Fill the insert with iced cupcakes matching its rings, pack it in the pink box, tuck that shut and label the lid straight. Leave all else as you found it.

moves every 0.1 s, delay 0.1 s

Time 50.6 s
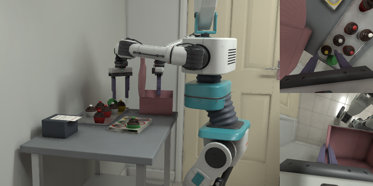C510 R528589747499600500489500401008e594500776 L472589701500600500414500449068e485515628

L500530501
L500523500
L499514500501500500496
hold
L500501500500500500497
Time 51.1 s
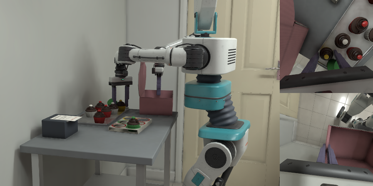C510 R528589747499600500489500401008e594499776 L472600702500600500414500450064e485521628

hold
L500499500500500500497
hold
L500500500500500500497
L500500500
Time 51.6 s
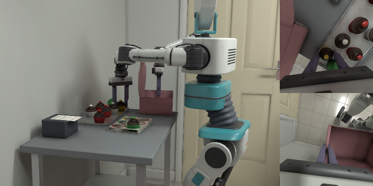C510 R528589747499600500489500401008e594500776 L472600702500600500414500450057e485521628

hold
hold
hold
L500500500500500500497
L500500500500500500496
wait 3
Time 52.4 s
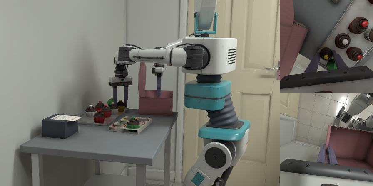C510 R528589747499600500489500401008e594499776 L472600702500600500414500450052e485521628

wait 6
L500491500
L500481500
L500469500
L501461498
L500459488e497476486
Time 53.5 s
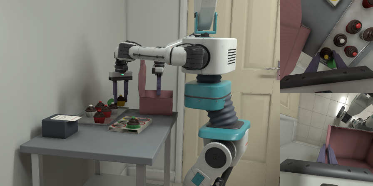C510 R528589747499600500489500401008e594500776 L472588701499600500414500450052e485515627

L500466475e494476474
L499481462500501500500e490486461
L499495452e489495451
L500502448500502499500
L503503448
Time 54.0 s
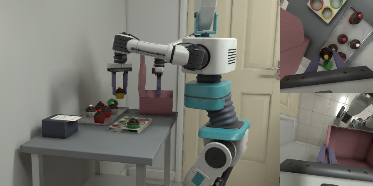C510 R528589747499600500489500401008e594500776 L471579681499600501413500451052e480508605

L509503449499502500500
L515503450499502500500
L520503452499502499500
L523503455
L524503459499502499500
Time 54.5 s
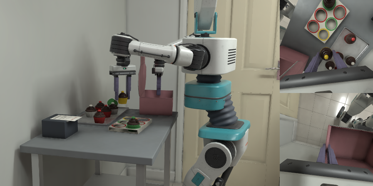C510 R528589747499600500489500401008e594500776 L480580654499600501411500454052e481509578

L522503464e511500466
L516502473
L511501482
L505501491
hold
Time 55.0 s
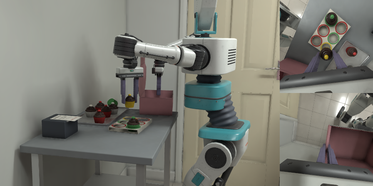C510 R529589747499600500489500401008e594500776 L487581641500600501411500455052e485510566

L500500500
hold
L500501501
L500508501
L500517501
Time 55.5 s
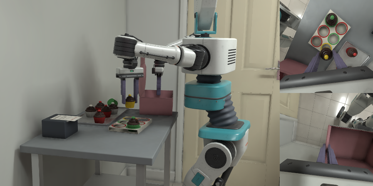C510 R528589747499600500489500401008e594500776 L487582641500600500411500455052e485510566

L501526500
L500531500
L500527501
L500520500500501501516
L500515500
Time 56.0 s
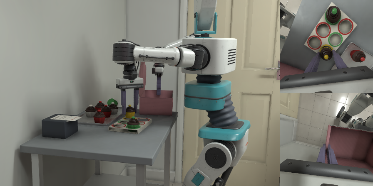C510 R528589747499600500489500401008e594500776 L487596642500600500410500456052e484516568

L500513500
L500508500
hold
hold
hold
hold
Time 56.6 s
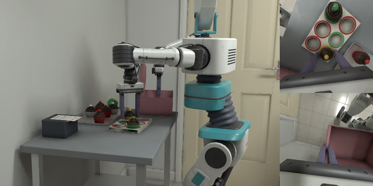C510 R528589747499600500489500401008e594500776 L487600642499600500410499456068e484518568

hold
L500490500
L499479500e502487497
L498467500
L493461499500499500500
L477471495500496499500
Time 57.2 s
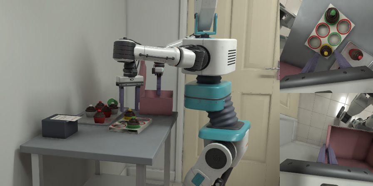C510 R529589747499600500489500401008e595500776 L486587641499600500410499456068e485512566

L459486492500493499500
L450496490500491500500
L449500490499491500500
L451502490499492500500e497498506
L455502491500493501500e497499506
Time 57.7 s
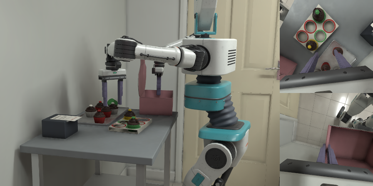C510 R529589747499600500489500401008e595500776 L461583637501600500418501443068e485512566

L466502493500495501500
L477502495500496501500
L488500498
hold
hold
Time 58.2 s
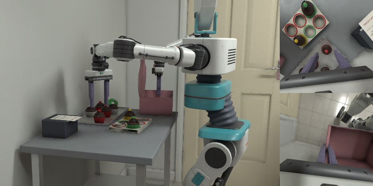C510 R528589747499600500489500401008e594500776 L450584635500600500422500438068e484513568

hold
L500509500
L500519500499500500497
L500528499499500500496
L499531500
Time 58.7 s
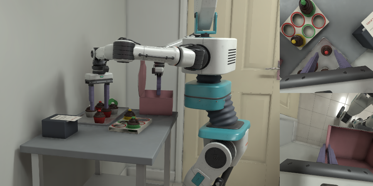C510 R528589747499600500489500401008e594500776 L450591635500600499421499438068e484515568

L500527499
L500519500
L500509500501499500497
L500503500
L500500500500500500497
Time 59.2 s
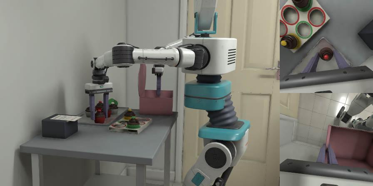C510 R528589747499600500489500401008e594500776 L450600634500600500422500437061e483519568

hold
L500500500500500500497
hold
hold
hold
L500500500500500500497
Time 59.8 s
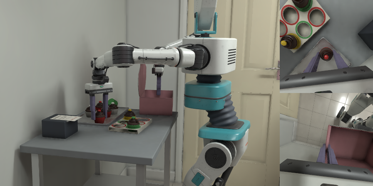C510 R528589747499600500489500401008e594500776 L450600634500600500422500438055e483519569

L500500500500500500496
hold
hold
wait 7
L500491500
L500481500
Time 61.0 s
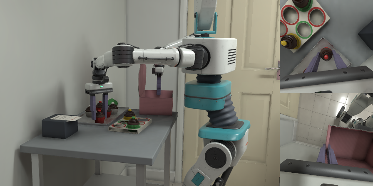C510 R528589747499600500489500401008e594500776 L450598634500600500422500438052e483518568

L500468501
L502461500e502481499
L513460500e504482495
L526467501e506488490
L539482501500499500500e506493490
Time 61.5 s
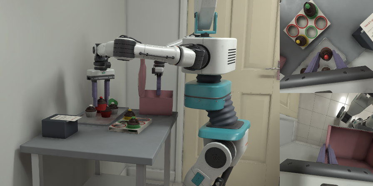C510 R528589747499600500489500401008e594500776 L456580635499600500422500438052e485511566

L548496502
L552503502500498500500
L552503502
L553503502500499499500
L553504502500499499500
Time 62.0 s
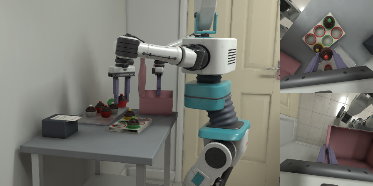C510 R528589747499600500489500401008e594500776 L486580635498600500424499435052e488510560

L548504502500498499500e499496504
L542503502e498493507
L532502502e497497507
L522502501e497501506
L511501500e499500503
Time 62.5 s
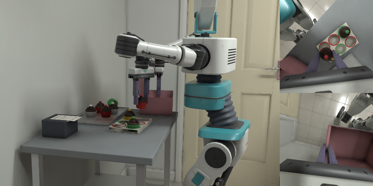C510 R528589747499600500489500401008e594499776 L503581636499600500425499434052e487509563

L503500500500500499500
hold
hold
L500508500
L500518500
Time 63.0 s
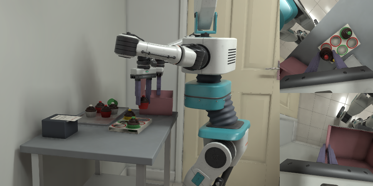C510 R529589747499600500489500401008e594499776 L504582636499600500425499434052e487509563

L500526500
L500530500
L500527500
L500521500500500500517
L500516500
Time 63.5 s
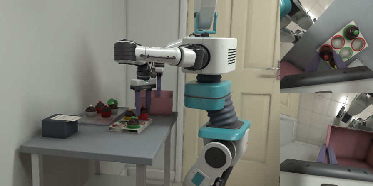C510 R528589747499600500489500401008e594499776 L504596636500600500425499434052e485516565

L500512500
L500507500
hold
hold
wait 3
L500490500
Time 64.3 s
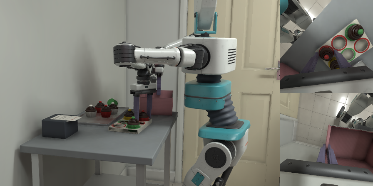C510 R528589747499600500489500401008e594499776 L504600636500600500425499434069e485518565

L499478500e502486498
L497465501500499500500
L493460504500497500500
L482471510501491500500
L471487515501485500500
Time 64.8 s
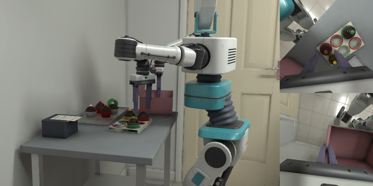C510 R529589747499600500489500401008e594499776 L501585637499600500427500431069e486510564

L465496518501481501500
L463499519501480501500
L463500519502481501500e495497516
L462500519502481502500
L462500520502481502500
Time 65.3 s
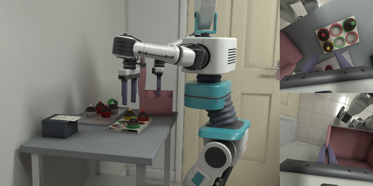C510 R528589747499600500489500401008e594500776 L482583647498600502455501411069e483509572

L463500520502481502500
L464500520502481502500
L466499522502481502500
L472499525501481501500
L479500529501481501500e496495530
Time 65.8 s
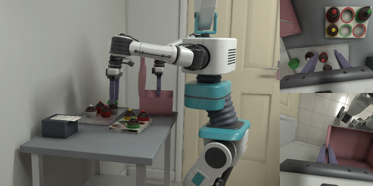C510 R528589747499600500489500401008e594500776 L463582659495600503490503401069e480510585

L487500533502481502500e497495533
L492499537502481502500
L497499540502481502500
L500500541502481502500
L502500541502481502500
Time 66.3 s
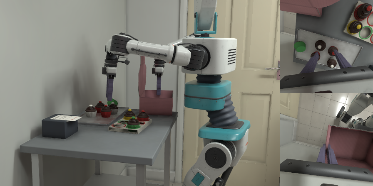C510 R528589747499600500489500401008e594500776 L458582679492600503526505404069e480509605

L502499542502481501500
L502499542502481501500
L501499541502481502500
L501499540502482502500
L501500537502484501500
